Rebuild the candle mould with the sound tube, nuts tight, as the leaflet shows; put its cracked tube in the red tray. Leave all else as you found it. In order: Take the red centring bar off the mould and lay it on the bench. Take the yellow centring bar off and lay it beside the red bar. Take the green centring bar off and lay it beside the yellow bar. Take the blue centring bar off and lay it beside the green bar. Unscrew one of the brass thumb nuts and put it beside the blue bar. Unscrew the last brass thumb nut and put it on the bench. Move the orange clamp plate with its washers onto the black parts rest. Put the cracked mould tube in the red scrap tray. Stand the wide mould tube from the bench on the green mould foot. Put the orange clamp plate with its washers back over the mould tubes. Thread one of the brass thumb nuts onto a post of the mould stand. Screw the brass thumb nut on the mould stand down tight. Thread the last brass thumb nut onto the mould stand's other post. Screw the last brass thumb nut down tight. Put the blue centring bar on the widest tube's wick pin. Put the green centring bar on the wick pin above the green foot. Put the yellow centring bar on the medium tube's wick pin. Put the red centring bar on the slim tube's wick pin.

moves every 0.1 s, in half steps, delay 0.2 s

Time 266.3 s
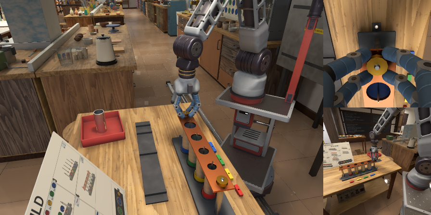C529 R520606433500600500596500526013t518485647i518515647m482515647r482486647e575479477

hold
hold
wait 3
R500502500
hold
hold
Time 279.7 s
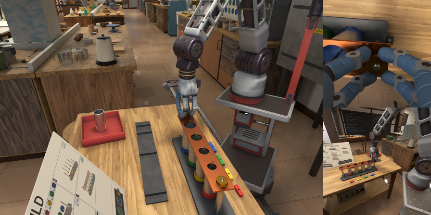C529 R520606433500600500474500596016t519482646i518514645m482516646r482487645e575479476

R500484500t500501500i500498500m500499500r500502500
R501478498500498500500
R507468497500488500500r500503500
R518464494500476500500
R537476485500464500500
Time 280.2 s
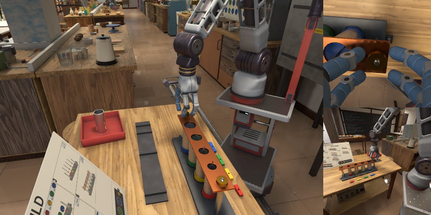C529 R520602433500600500472500596030t519477647i518523646m482523646r482476647e578477479

R558498475500454500500
R572520467500438500500
R579538467501426498500
R571548469501426498500
R558556475498430499500
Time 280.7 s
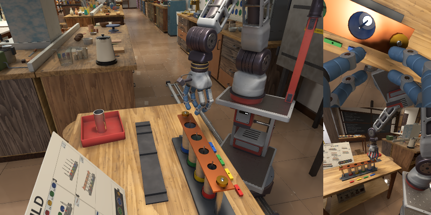C529 R532599428499600500439500580029t519477647i518523646m482523646r482478647e584476479

R541574483498428499500
R529590487498424499500
R517596492500426500500
R509588496500436500500
R503570499498454499500
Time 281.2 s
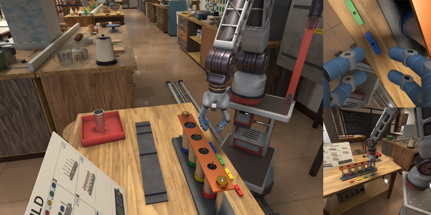C529 R546617421500600500402500522029t519477647i518523646m482523646r482478647e581480468

R502546501498470499500
R500522500500486500500
R500506500500496500500
hold
hold
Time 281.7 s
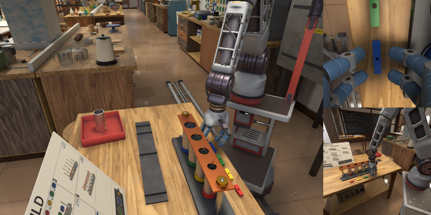C529 R547633421500600500401500484029t519477647i518523646m482523646r482478647e574487457

R500512500500500500500t500502500i500499500m500499500r500502500
R500522500500498500500t500505500i500495500m500496500r500506500
R500524500
R500516500t500505500i500495500m500496500r500506500
Rt500505500i500495500m500496500r500506500
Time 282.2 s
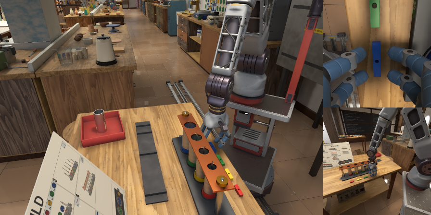C529 R547637421500600500402500483024t519481647i518520646m482521646r482481647e572489454

R500502500t500505500i500495500m500496500r500506500
Rt500505500i500495500m500496500r500506500
Rt500505500i500495500m500496500r500506500
Rt500503500i500498500m500496500r500506499
Rt500502499i500496499m500497499r500504498
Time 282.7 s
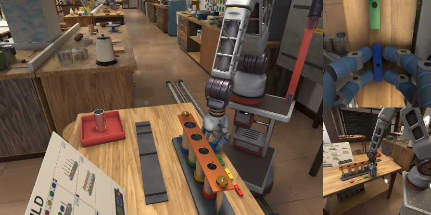C529 R547638421500600500402500483011t519487647i518514647m482516646r482488647e572490453

Rt500506497i500490496m500491496r500509495
Rt500510495i500485493m500486494r500514493
R500502500i500484493m500485494r500515493
hold
R500502500
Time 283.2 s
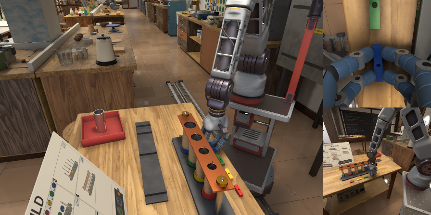C529 R547638421500600500402500483007t519489646i518513647m482514646r482491646e572490454

hold
hold
R500494500
R500484500
R500468500
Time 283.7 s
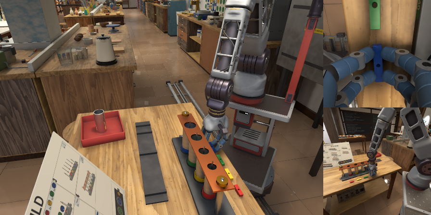C529 R547638421500600500402500483007t519490646i518512646m482514646r482491646e572489454

R498454499
R494434499500502500500
R488420497
R480412497500502500500
R473414495500502500500
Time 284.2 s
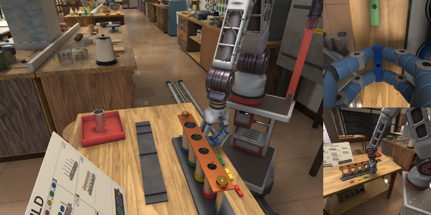C529 R547628421500600500401500483007t519490646i518512646m482514646r482491646e576484460

R464422494
R457432494501502498500
R447444491
R441454489500502500500
R439468488
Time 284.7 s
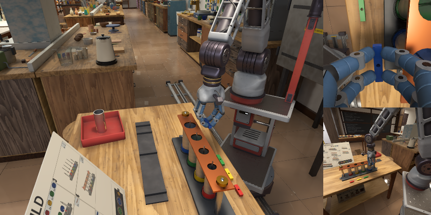C529 R538606420500600500401500485007t519490646i518512646m482514646r482491646e582478472

R444480491502502501500
R461500495
R479510496
R492510497
R498504499
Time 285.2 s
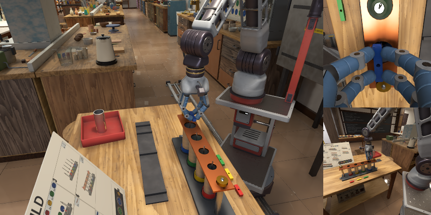C529 R524599418500600500401500486007t519490646i518512646m482514646r482491646e577479472

hold
hold
R500502500
R500504500
R500508500
R500510500
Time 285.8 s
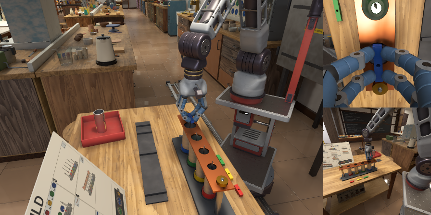C529 R523600417500600500401500486007t519490646i518512646m482514646r482491646e576480471

R500510500
R500510500
R500510500
R500510500
R500510500
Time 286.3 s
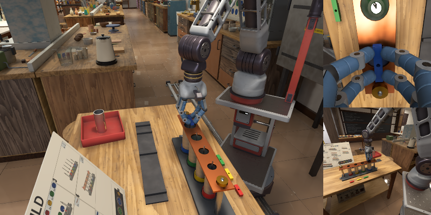C529 R523603417500600500401500486007t519490646i518512646m482514646r482491646e575481469

R500510500
R500508500
R500508500
R500510500
R500510500
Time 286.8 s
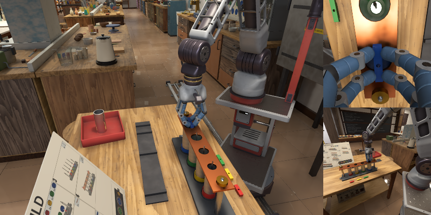C529 R523606417500600500401500486007t519490646i518512646m482514646r482491646e574482468

R500508500
R500500500
hold
hold
hold
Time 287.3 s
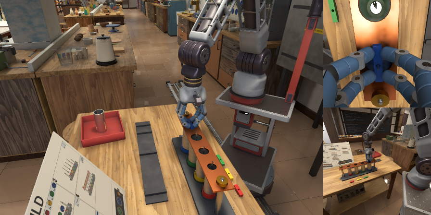C529 R523607417500600500401500486007t519489646i518512646m482514646r482491646e574482468

hold
Rm500486494r500514494
Rt500507497i500489495m500489496r500510496
Rt500502499i500496499m500496499r500504499
R500502500t500499500i500501500m500501500r500499500
hold
R500500500t500499500i500501500m500501500
Rm500501500r500499500
R500498500t500497500i500503500m500503500r500497500
R500496500t500493500i500507500m500507500r500491500
R500490500t500491500i500508500m500508500r500489500
R498484499m500505500r500492500
R501476498
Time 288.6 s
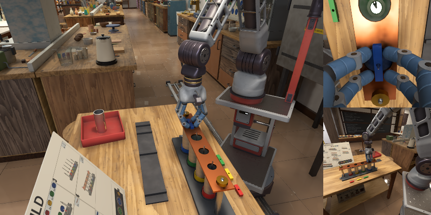C529 R523606417500600500401500486017t519484646i518517646m482518646r482486647e574482468

R507466497i500501500m500499500
R514460492m500499500
R530470486
R545488476
R563514466500498500500
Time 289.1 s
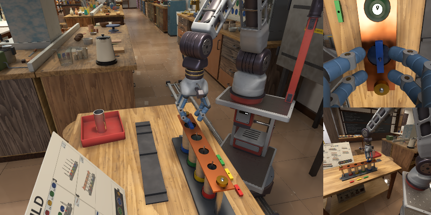C529 R524599416500600500401500486029t519478646i518523647m482522646r482478647e577480471

R574536461
R573556463
R563572466498498499500
R550582472
R539590479
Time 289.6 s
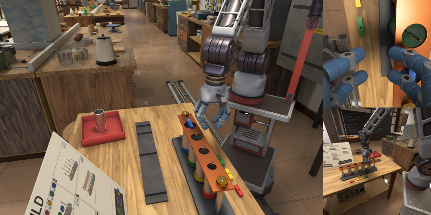C529 R541604408499600501401500486029t519478646i518523647m482522646r482478647e582480466

R525592487
R514586492500498500500
R508566495
R504544498
R500522500
